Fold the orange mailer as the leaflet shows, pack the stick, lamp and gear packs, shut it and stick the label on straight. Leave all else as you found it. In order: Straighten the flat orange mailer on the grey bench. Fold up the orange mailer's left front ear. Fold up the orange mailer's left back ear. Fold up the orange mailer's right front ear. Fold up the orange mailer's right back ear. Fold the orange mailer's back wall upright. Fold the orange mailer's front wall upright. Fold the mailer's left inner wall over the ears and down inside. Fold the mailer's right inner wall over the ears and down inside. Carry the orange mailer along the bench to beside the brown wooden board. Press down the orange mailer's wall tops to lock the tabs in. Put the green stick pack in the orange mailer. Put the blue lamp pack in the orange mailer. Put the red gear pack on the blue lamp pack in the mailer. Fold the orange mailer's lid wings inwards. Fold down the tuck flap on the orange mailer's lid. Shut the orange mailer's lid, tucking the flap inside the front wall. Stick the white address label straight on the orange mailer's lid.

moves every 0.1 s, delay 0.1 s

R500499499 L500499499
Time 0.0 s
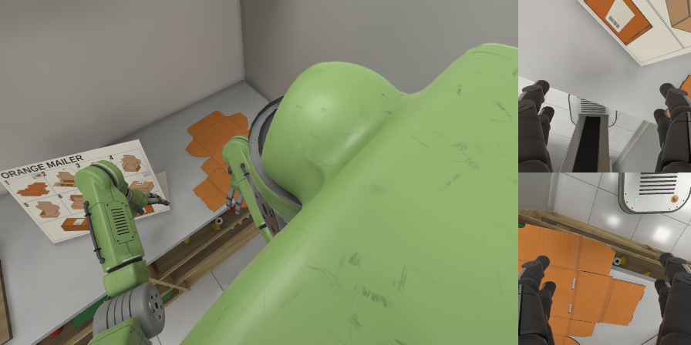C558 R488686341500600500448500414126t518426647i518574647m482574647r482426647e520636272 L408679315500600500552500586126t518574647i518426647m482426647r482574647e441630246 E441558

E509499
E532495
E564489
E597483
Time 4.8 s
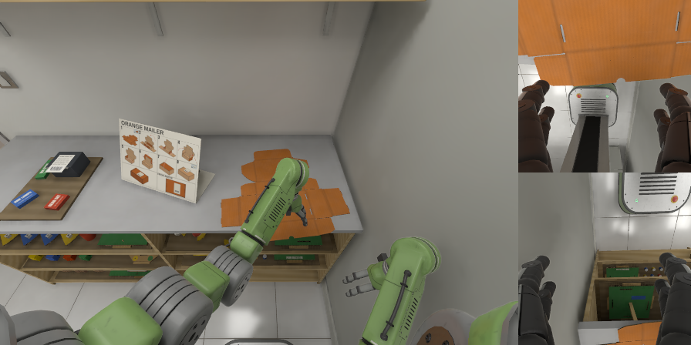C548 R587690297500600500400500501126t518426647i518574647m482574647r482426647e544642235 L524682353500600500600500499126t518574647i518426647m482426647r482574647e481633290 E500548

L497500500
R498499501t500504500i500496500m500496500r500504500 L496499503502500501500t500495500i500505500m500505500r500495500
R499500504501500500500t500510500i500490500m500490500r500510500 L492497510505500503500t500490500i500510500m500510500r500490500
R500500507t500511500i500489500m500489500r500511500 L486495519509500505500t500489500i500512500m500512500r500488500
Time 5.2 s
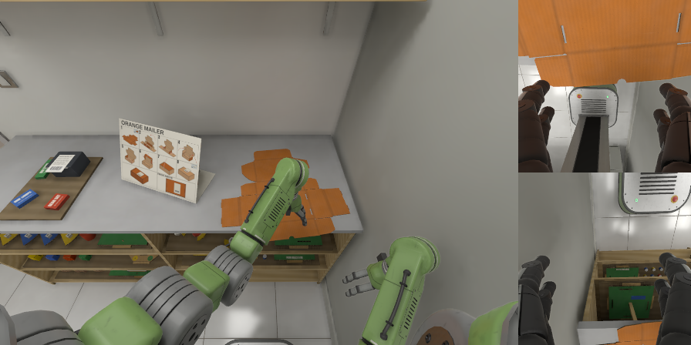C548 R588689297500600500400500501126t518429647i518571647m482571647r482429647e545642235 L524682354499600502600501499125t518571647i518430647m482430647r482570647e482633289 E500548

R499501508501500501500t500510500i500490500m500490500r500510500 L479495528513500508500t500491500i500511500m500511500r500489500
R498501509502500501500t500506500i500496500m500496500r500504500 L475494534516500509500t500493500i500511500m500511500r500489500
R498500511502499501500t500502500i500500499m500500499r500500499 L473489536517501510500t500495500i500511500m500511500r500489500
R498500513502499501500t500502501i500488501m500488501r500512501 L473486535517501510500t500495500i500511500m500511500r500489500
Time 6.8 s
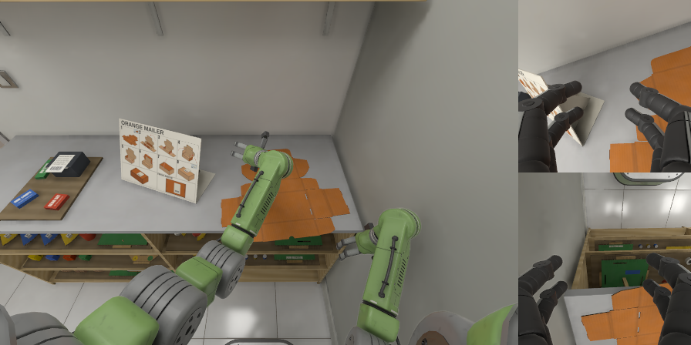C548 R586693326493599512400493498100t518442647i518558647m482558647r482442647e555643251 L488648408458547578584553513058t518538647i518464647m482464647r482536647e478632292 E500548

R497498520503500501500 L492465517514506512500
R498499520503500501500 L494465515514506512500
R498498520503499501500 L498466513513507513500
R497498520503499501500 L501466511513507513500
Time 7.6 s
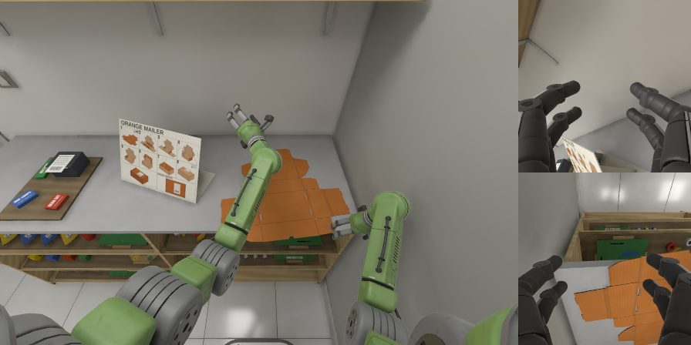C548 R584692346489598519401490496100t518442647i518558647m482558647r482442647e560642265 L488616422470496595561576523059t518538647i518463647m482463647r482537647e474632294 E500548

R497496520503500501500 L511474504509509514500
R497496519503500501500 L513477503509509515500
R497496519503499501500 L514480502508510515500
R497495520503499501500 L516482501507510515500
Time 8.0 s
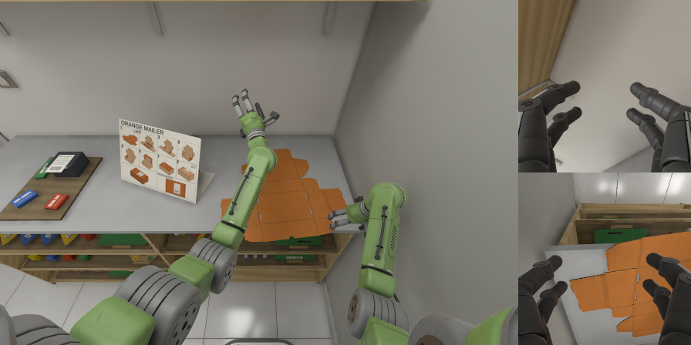C548 R584691354488597522401488496100t518442647i518558647m482558647r482442647e561640269 L493606425483479596548584526059t518538647i518463647m482463647r482537647e473632294 E500548

R496495519503500500500 L517485499506510516500
R496496519503500500500 L517488499505509516500
R496495519503500501500 L518491499504509516500
R497494518503500501500 L519495498503510516500
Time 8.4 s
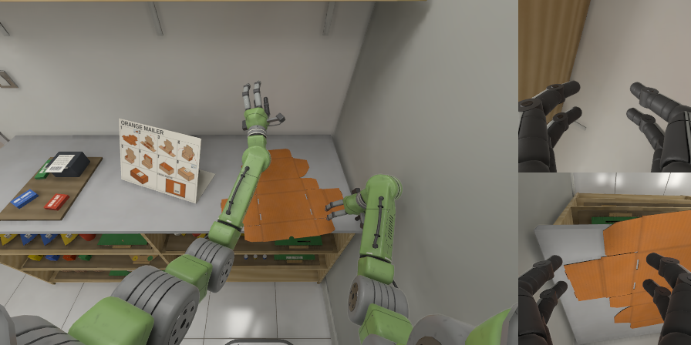C548 R582689364486596526401487495100t518442647i518558647m482558647r482442647e563638277 L503599425505469595529591529059t518538647i518463647m482463647r482537647e471632295 E500548

R497495518503500501500 L518500497502510517500
R497494518 L516503497501509516500
R496494516502500500500 L513504497500508514500
R496495513503500501500 L511505496500507512500e496492501
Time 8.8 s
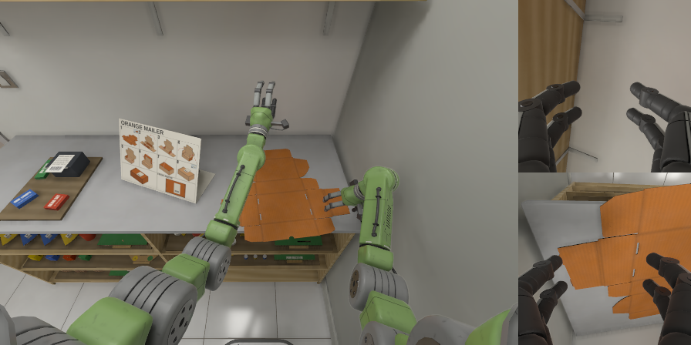C548 R582688372485595529401486494100t518442647i518558647m482558647r482442647e564635281 L511599425524469592512595529059t518538647i518463647m482463647r482537647e470632295 E500548

R496495513e502497511 L511507495499507513500e496487500
R497493516503499500500 L512510495499508515500e496482500
R496493517503499500500 L511515495498508517500e495482500
R496493518502500501500 L509516495497507517500
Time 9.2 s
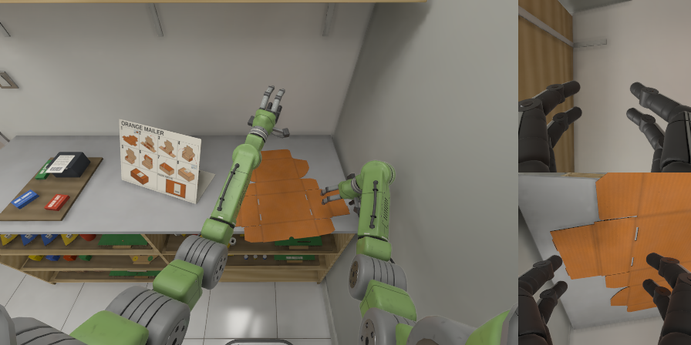C548 R580686380484593532401486493100t518442647i518558647m482558647r482442647e565634287 L518606424542479588492596527059t518538647i518463647m482463647r482537647e468627295 E500548

R495492518503500501500 L507521496496507517500
R495492518503500500500 L504523496495507517500
R495493517503500500500 L501525495494506517500
R496491517503500501500 L499527495494505518500
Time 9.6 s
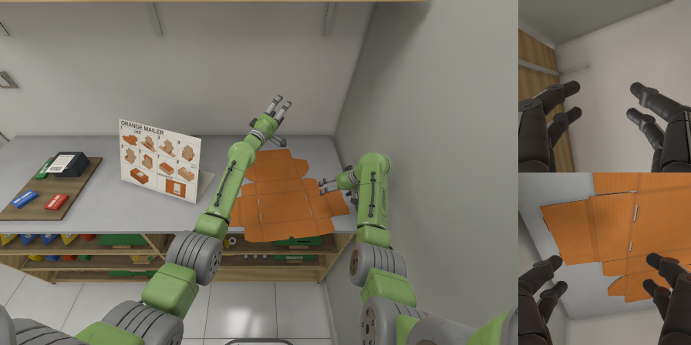C548 R579683388483592535401485492100t518442647i518558647m482558647r482442647e566630293 L521616422554497584469592523059t518538647i518463647m482463647r482537647e466621294 E500548

R496491516503500501500 L496528495494505517500
R495491516 L493530494493504517500
R495491516503500500500 L490530494492503517500
R495490516503500500500 L486530493491503517500
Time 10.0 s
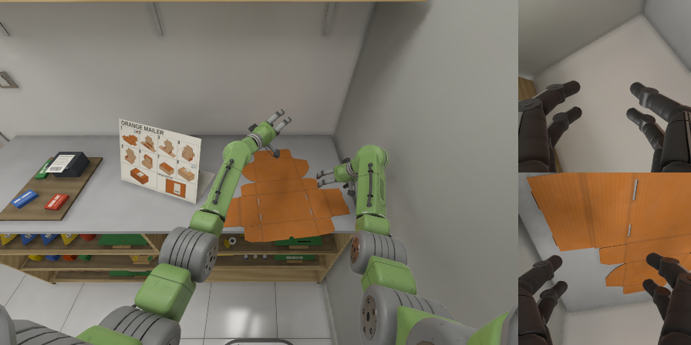C548 R577680395482591538402484492100t518442647i518558647m482558647r482442647e566626297 L520629421557517580450585518059t518538647i518463647m482463647r482537647e465618295 E500548

R494491515503500501500 L483530492491503517500
R495490516503500501500 L481530492491502517500e497488504
R495491515502500500500 L478530492491501517500e497488505
R495490514503499500500 L476529491490500517500
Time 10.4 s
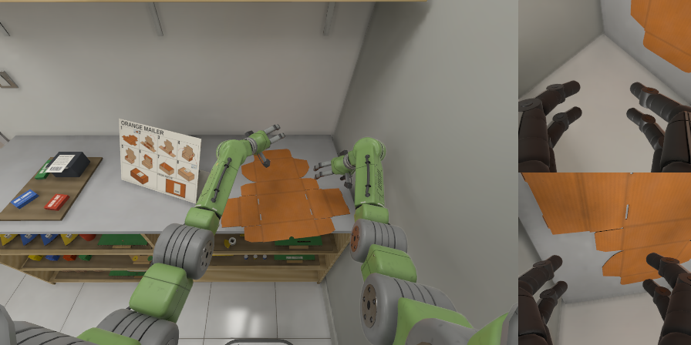C548 R575676404481589542402483491100t518442647i518558647m482558647r482442647e567621303 L512645417551544574428569509059t518538647i518463647m482463647r482537647e463613295 E500548

R494490513 L473528489490500516500
R495490512502500500500 L470525488490499516500
R495491511503500500500 L468524488490499516500e497499504
R496493509 L467523488490499517500e498500505
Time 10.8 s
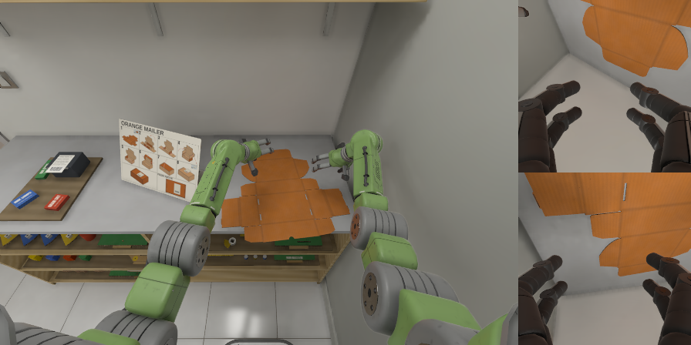C548 R574673410480587544402483489100t518442647i518558647m482558647r482442647e567617307 L502657413539563567415552501059t518538647i518463647m482463647r482537647e462611295 E500548

R497493508502500501500e501489508 L465520487490498516500
R499494506 L464516486490497516500e498494504
R499497502e501494505 L471512487492497512500e499501504
Re500495503 L486505493496498506500
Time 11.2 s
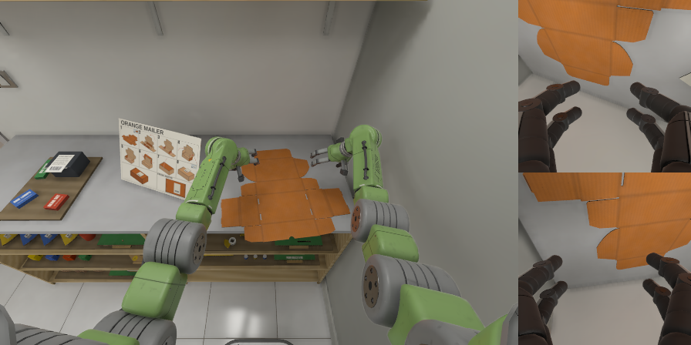C548 R573670414479586547402483489100t518442647i518558647m482558647r482442647e567613309 L484667407518581556404527492059t518538647i518463647m482463647r482537647e460610295 E500548

hold
hold
hold
hold
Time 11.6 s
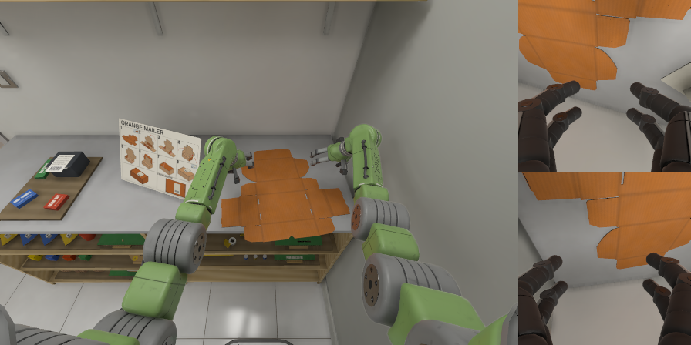C548 R573670415479586547402483489100t518442647i518558647m482558647r482442647e567613310 L482668407515583554403524490059t518538647i518463647m482463647r482537647e460610296 E500548

hold
R499497497 L499499497
L499498497
hold
hold
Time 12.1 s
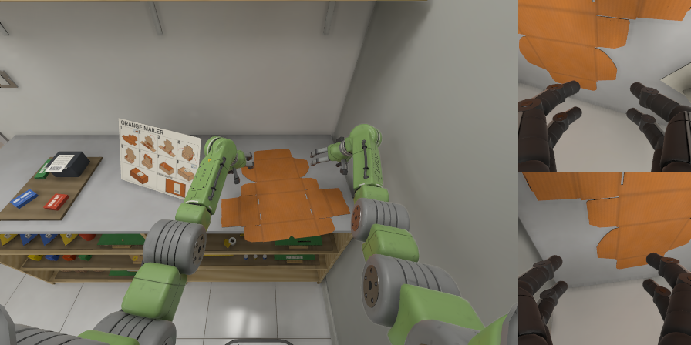C548 R573669414479586547402483489100t518442647i518558647m482558647r482442647e567613309 L482668406515583554403524490059t518538647i518463647m482463647r482537647e460610295 E500548

hold
R499498501501500500500 L492503496498500503500
R498497503 L485506493496499506500
R498497501 L488504494
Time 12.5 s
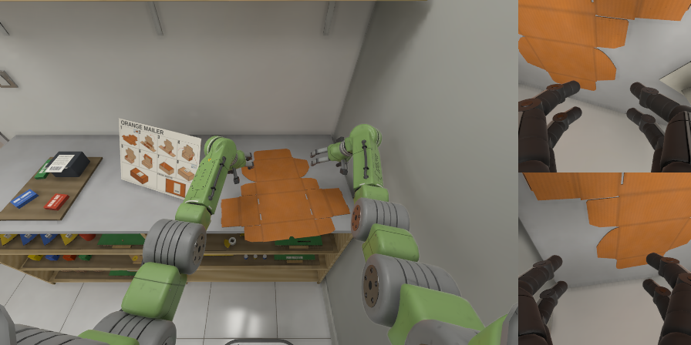C548 R573669415479586547402483489100t518442647i518558647m482558647r482442647e567613310 L481668406513584553403522490059t518538647i518463647m482463647r482537647e460610296 E500548

hold
R499498498 L499499498500500501500
hold
hold
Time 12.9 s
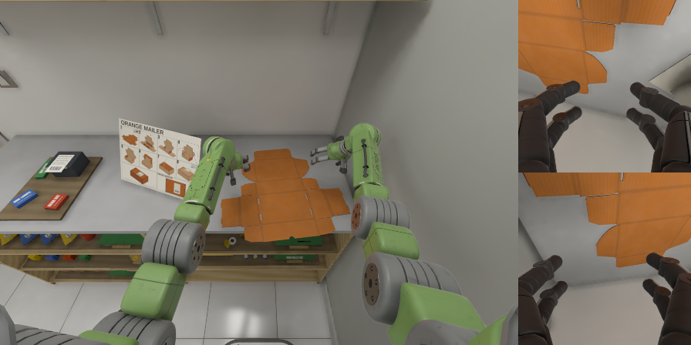C548 R572669416479586547402483489100t518442647i518558647m482558647r482442647e567612310 L478669405509585551402517489059t518538647i518463647m482463647r482537647e460610295 E500548

L500500499
R499503498e500502502 L499503499e500505503
R499510498e500509502 L499510499e500512503
R499517498e500516502 L499518498e500518503
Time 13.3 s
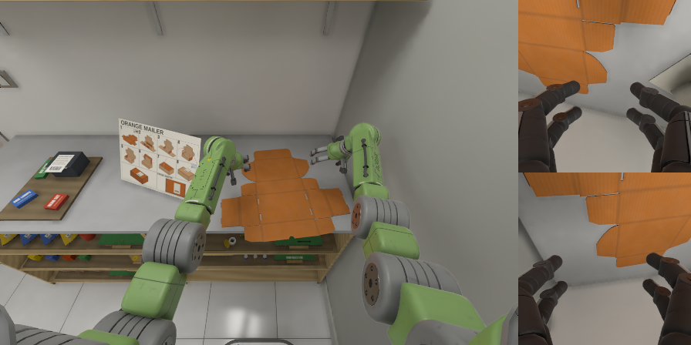C548 R572669416479586547402483489100t518442647i518558647m482558647r482442647e567613310 L478669405509585551402517489059t518538647i518463647m482463647r482537647e460611296 E500548

R499522499e500519502 L499523499e500522503
R500526499e500521502 L499527499e500524503
R500526499e500521502 L500526499e500524503
R499523498e500520501 L500523498e500523503
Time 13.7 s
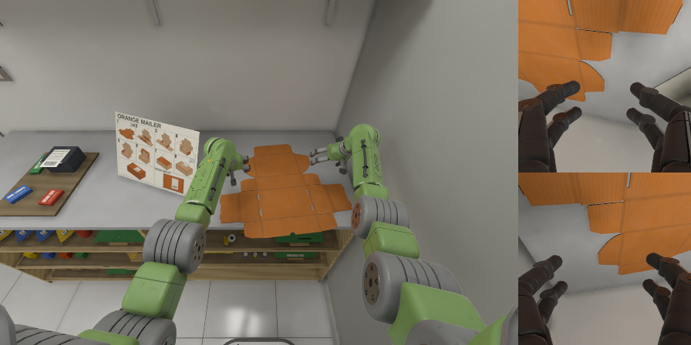C548 R573670416479586547402483489100t518442647i518558647m482558647r482442647e567614310 L478671405509585551402517489059t518538647i518463647m482463647r482537647e460612296 E500548

R499519498e500518501 L500519498e500520502
R499516498e500517502 L499518498e500519503
R499518498e500517502 L499519498e500519503
R499519498e500517502 L499519499e500519503
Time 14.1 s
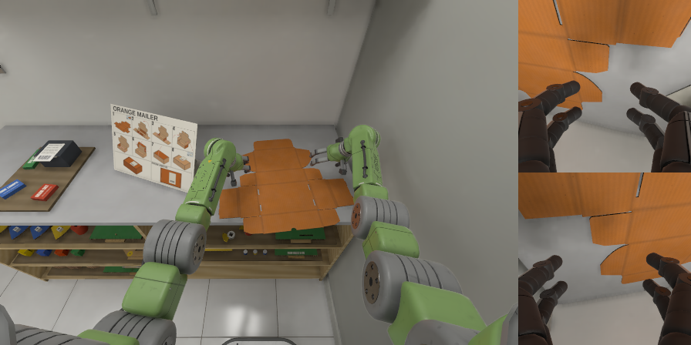C548 R572671416479586547402483489100t518442647i518558647m482558647r482442647e567614310 L478671405509585551402517489059t518538647i518463647m482463647r482537647e460612296 E500548

R499516498e500517501 L499516499e500518503
R499509499e500515501 L499509499e500515502
Re500506502
hold
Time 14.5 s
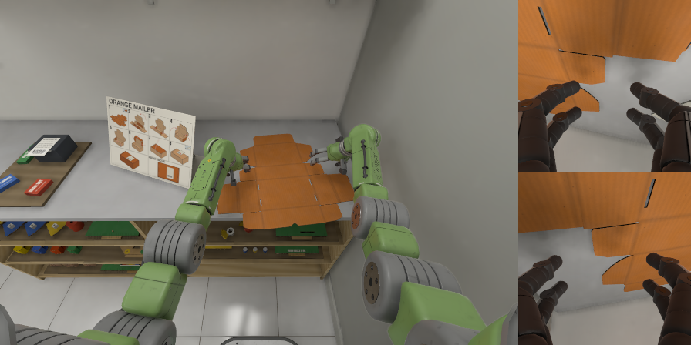C549 R572669416479586547402483489100t518442647i518558647m482558647r482442647e567613310 L478670404509585551402517489059t518538647i518463647m482463647r482537647e460610295 E500548

hold
hold
L500500499
R500503499 L500504500
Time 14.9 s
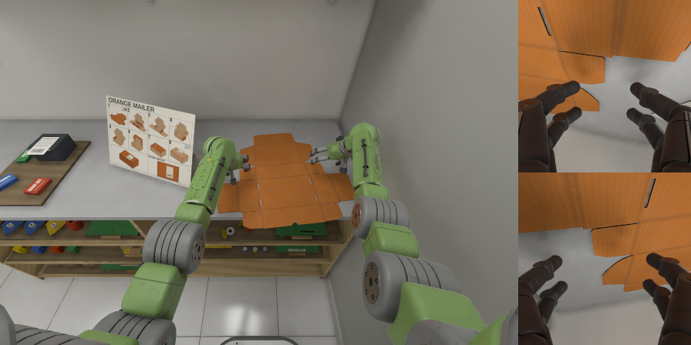C548 R572669416479586547402483489100t518442647i518558647m482558647r482442647e567613311 L478669405509585551402517489059t518538647i518463647m482463647r482537647e460610296 E500548

R499512499501501500500 L499512501
R499517499 L498518501
R498517498 L498518500500501500500
R499513498 L498514498
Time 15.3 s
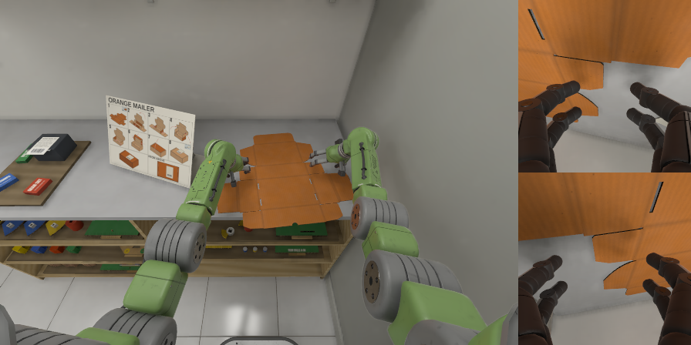C548 R572674416480585548402483489100t518442647i518558647m482558647r482442647e567613310 L478674405509585551402517489059t518538647i518463647m482463647r482537647e460612297 E500548

R499510494 L499510495
R499505490 L499507491
R497503485 L497503487499500499500
R493503480498501500500 L491503483497502499500
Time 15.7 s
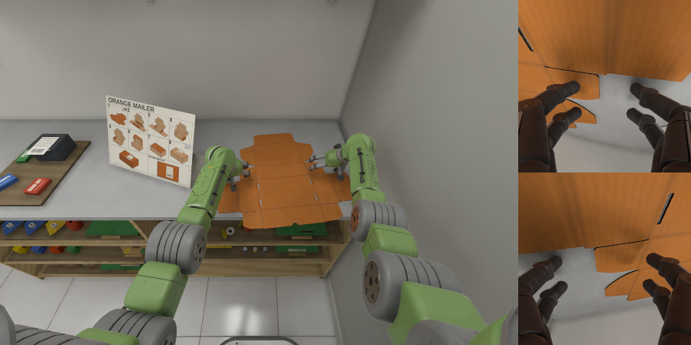C548 R572678414480585549402483489100t518442646i518558647m482558647r482442647e566618307 L477679404510585551402517490058t518537646i518463647m482463647r482537647e459614295 E500548

R485503476496502500500 L482503481496503499500
R480503474495502500500 L475503480495504499500
R478503473495502501500 L472503479494505499500t501504501
R478503473494502501500t501502501 L472503479493505500500
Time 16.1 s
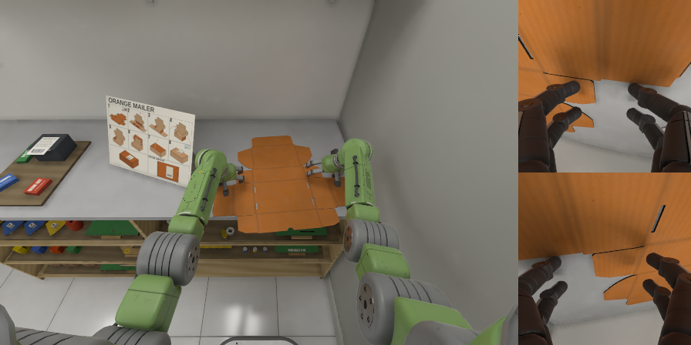C548 R567678406482587546402484492101t518441646i518558647m482558647r482442647e562624301 L471679397512587547402518493056t518535646i518463647m482463647r482537647e456615291 E500548

R478503473494502501500 L473503478493505500500t501505501
R479503473495503501500t502503501 L474504479494504500500t501506501
R478503472495503501500 L478504482495503499500t501506500
R479503473494502501500t502503500 L484503486495503499500
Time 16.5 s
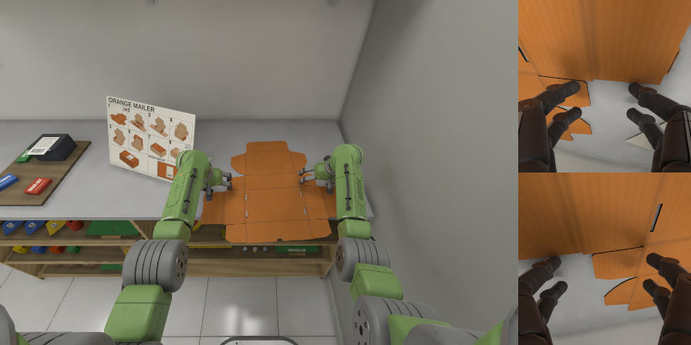C548 R559678395484590541401484496102t518440647i518558647m482558647r482442647e557631294 L460679389515591538401517498057t519536647i518463647m482463647r482537647e451615288 E500548

R482504478495501502500t501503500 L491504492t500506500
R487503484496501502500t501503500 Lt500506501
R493503491 L499503498t500506501
Rt501504500
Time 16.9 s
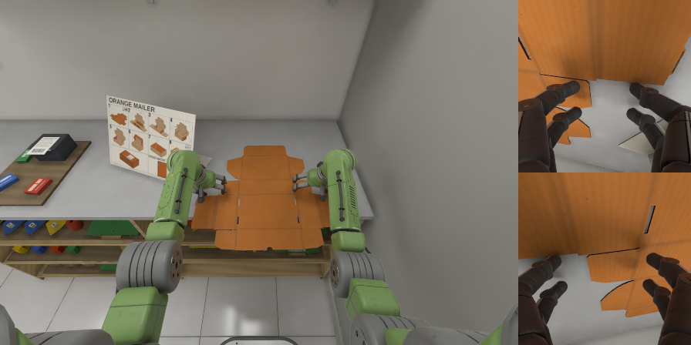C548 R551679386485592535401484500101t519441646i518558647m482558647r482442647e554634288 L456679386517592534402518500058t518537646i518463647m482463647r482537647e449614288 E500548

hold
Lt500506501
R498499498t500503501 L498500498
R498488498 L498491497
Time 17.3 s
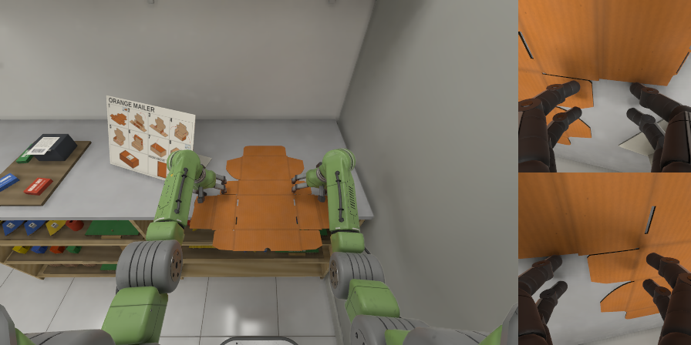C548 R551679386484593535401484500100t519442646i518558647m482558647r482442647e554633288 L456679386516593534402517500059t518538647i518463647m482463647r482537647e449614288 E500548

R495481493498500500500 L500484491499500498500
R488484481494500497500t500498500 L502484475496502495500t500498500
R479494469490500495500 L504490459493503493500t500496500
R472504461487499494500t499498500e492500497 L505495451491503491500e497502476
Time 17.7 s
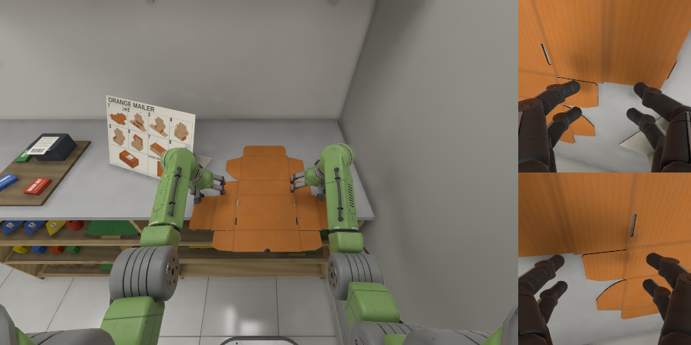C548 R546673378488596527401487501099t519443647i518558647m482558647r482442647e551632286 L457674375523593528403523501062t518541647i518463647m482463647r482537647e448613280 E500548

R469510458485499493500e484499493 L506498448490504491500t500498500e497511476
R470513459485499492500e490498497 L506499448489504491500e498514476
R474513464487499493500 L506500449489504490500e498513477
R481512473490499495500 L506500449489504490500e499514477
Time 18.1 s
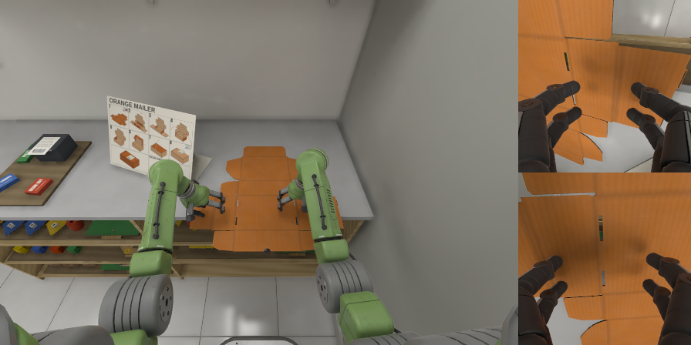C548 R534679361498600507400498501100t518442647i518558647m482558647r482442647e545634282 L460674353536592513407536501060t518539647i518463647m482463647r482537647e448618268 E500548

R488510483493499498500 L507502451490504491500e500513478
R495512492e498500500 L508508456491503492500e501512479
R499511498e500500500 L509516467493502494500e502509484
R501507499 L509524482e502508492
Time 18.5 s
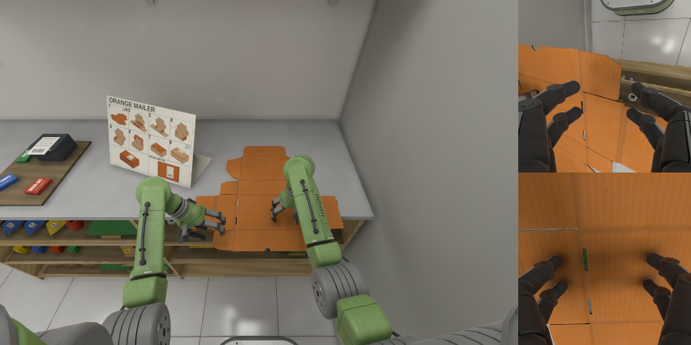C548 R531682357500600501400500501100t518442647i518558647m482558647r482442647e544633281 L463675336546589502411546500060t518539647i518463647m482463647r482537647e448622260 E500548

L513525494
L522515500
L526500500500501503500
L522485499500501508500
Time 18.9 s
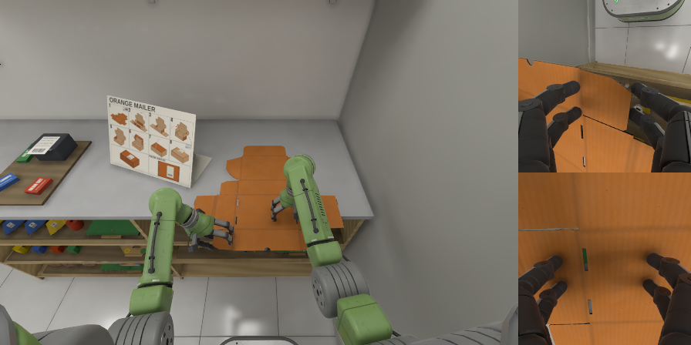C548 R531682357500600501400500500100t518442647i518558646m482558647r482442646e544633282 L470683334547588500412547500060t518539647i518463647m482463647r482537647e450625258 E500548

Rt501500499m500501500 L517475500500500513500t500497499e506494499
R500507497i500502500 L517476500500500515500t500493499i500509499m500509499r500491499e507496503
Ri500503500e500502498 L520480501500500515500t500482497i500524494m500524494r500475494e508499506
Rm500502500r500503501 L523482501500500515500t500473494i500537487m500537487r500463487e510497508
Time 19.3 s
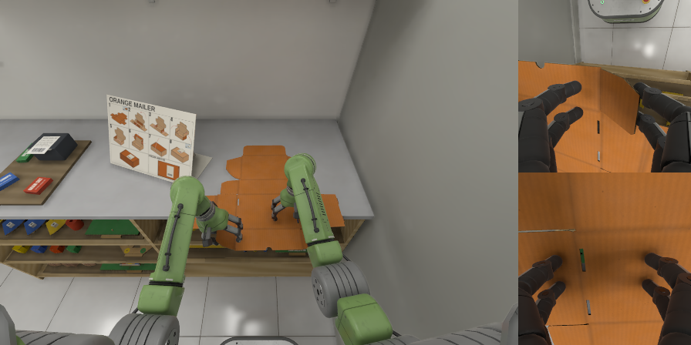C548 R531681358499600501400499500098t519442646i518556646m482557647r482440646e544632282 L478673334525597500403525501046t519535646i518472645m482472645r482530646e453623258 E500548

Rt500500501i500504500m500502500r500503501 L526486500500500513500t500500501i500493501m500493501r500505501e511494510
Rr500503501 L531491500500500511500t500513502i500477505m500477505r500523504e513494511
Rr500503501 L534497500500500509500t500515503i500474506m500474506r500531505
Ri500504500m500502500r500504501 L535506499500500508500r500520501
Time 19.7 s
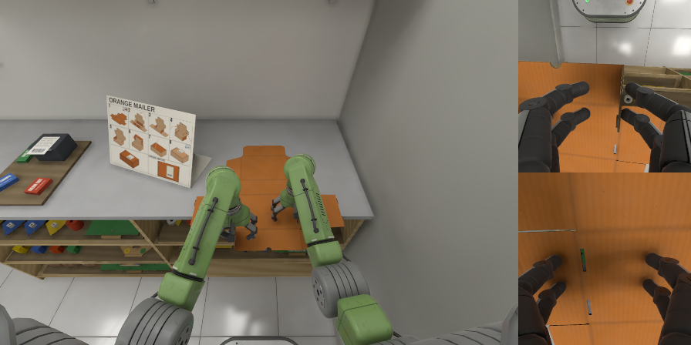C548 R531682358500600501400500500099t519442647i518557646m482558647r482441646e543632282 L488670334509600500400509500049t519534646i518469646m482469646r482534646e457621262 E500548

Rt499500500 L531513500500500506500t500502500r500508500
Ri500504500 L524517500500500504500r500496500
Ri500504500r500504501 L518518499r500492500
Ri500504500 L512518499t500498500
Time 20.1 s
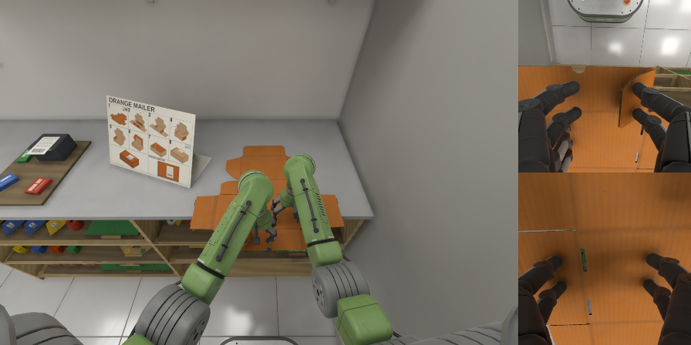C548 R531682357500600501400500500099t518442647i518557647m482558647r482441646e543632282 L500676334500600499400500500062t518540646i518462646m482462646r482543647e463621266 E500548

L507515499
Rt500499499i500504500m500501499r500504501 L503509500r500496500
Ri500504500 L501500500r500496500
Ri500499500 L499488500r500495500
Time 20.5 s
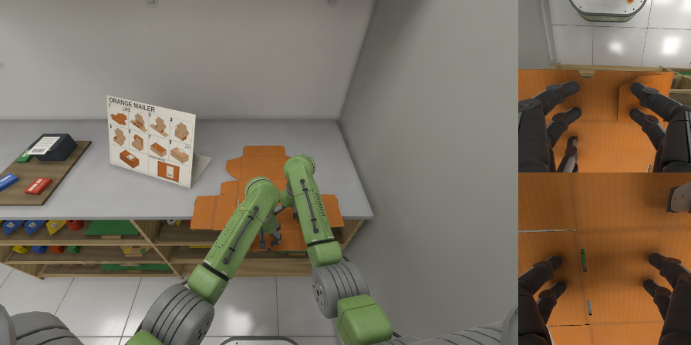C548 R531682358500600502400500500103t518442646i518561647m482558646r482441646e543633282 L503680334500600500400500500059t518538646i518462646m482462646r482541647e465624267 E500548

Ri500498500m500501500r500505501 L496475500r500496500
Rm500500501 L489463501500500498500
Rt500500501i500497501m500499501 L481459504500500495500e492487500
Rr500506502 L470463508500500492500r500501500e487493501
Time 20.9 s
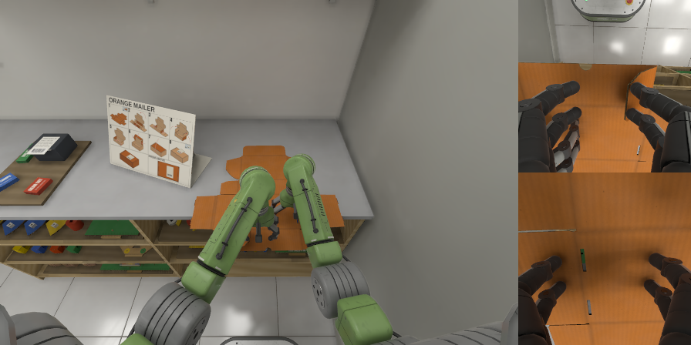C548 R530682357500600501400500500103t518441646i518560646m482559646r482441646e543632282 L499666334504600500400504500059t518538646i518462646m482462646r482536647e463619266 E500548

R500507497501500500500i500496501 L462471514500500490500e485496504
R499507496506500500500t500501500e501505496 L459482524499500489500e486498514
R500508495511500500500t500503500i500493501m500494501r500508501e503514475 L459490532499500489500e493498513
R500508494514500500500t500510501i500484502m500485501r500516501e502511481 L460495537500500489500e485496528
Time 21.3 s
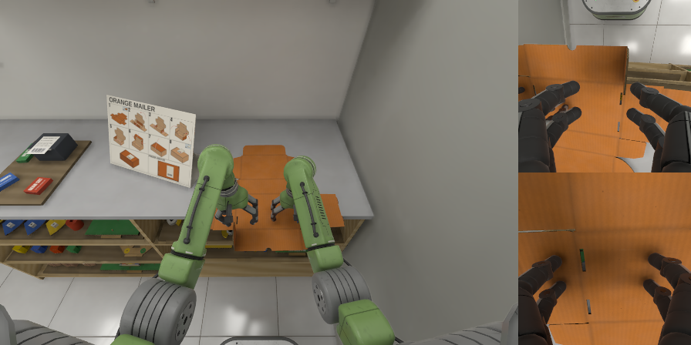C548 R531682357500600507400500500103t518441647i518560646m482558647r482440647e544633280 L485657343518598500402518500059t518538646i518462646m482462646r482537647e458617269 E500548

R500508495514500500500t500516501i500475502m500476501r500525501 L463498539501500489500
R501508495513500500500i500477501m500480500r500521500 L468500541503500490500
R502509496510500500500t500505500i500489500m500494500r500509500 L473505543506501491500
Rt500496500i500499500m500506500r500498500 L481510546510501492500
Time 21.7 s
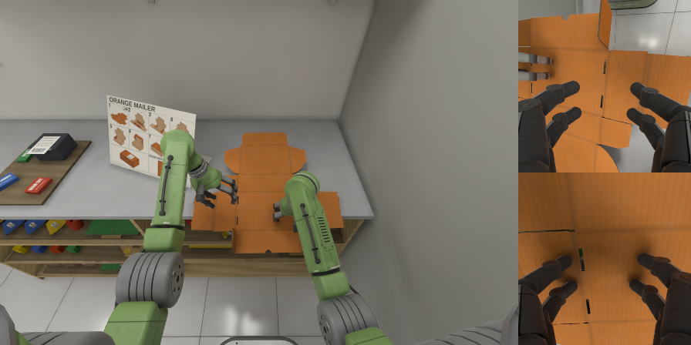C548 R531681357500596529400500501075t518455647i518545647m482539647r482457647e546640265 L468657363536593503407536502059t518538646i518462646m482462646r482537647e450616286 E500548

Rt500493500i500504501m500510501r500494501 L486513548513500494500
Rt500493499i500506500m500511500r500492500 L490515548513500495500
Rt500495499i500507500m500510499r500490500 L492514542512500495500
Rt500498500i500503500m500503499r500494500 L495511532510500496500
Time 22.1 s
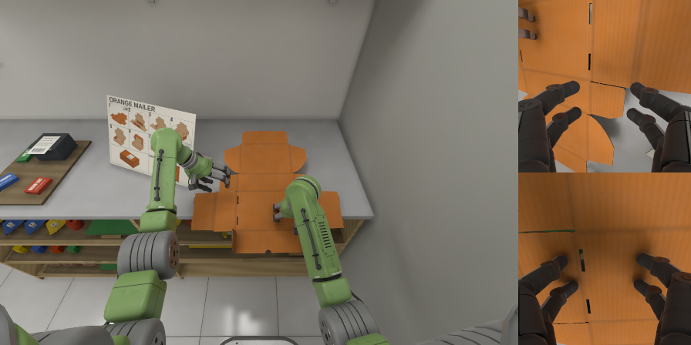C548 R531681356499595530400499500082t518448647i518546647m482548648r482457647e546640264 L464662381545588515411544509059t518538646i518462646m482462646r482537647e446618295 E500548

R501508499500500499500t500498500i500510500m500505499r500487500 L498507520507500498500
Rt500496500i500516500m500508500r500481499e499506501 L500503509
Ri500518499r500478499
Ri500519499r500481498
